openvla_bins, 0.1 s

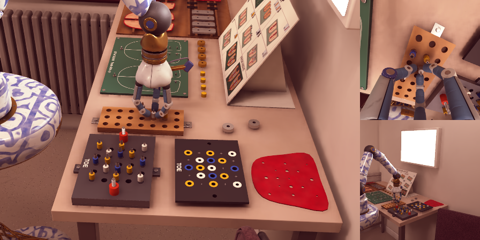R -67 -24 1167, -5 81 59, -14 58 -80, 16, tips 0 -16 146, 13 8 147, -14 8 147. Base. Camera 702, 4 -81 -58

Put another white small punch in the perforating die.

128 129 128 128 128 128 28 128 128 128 128 128 128 128 128 128 128 128 128
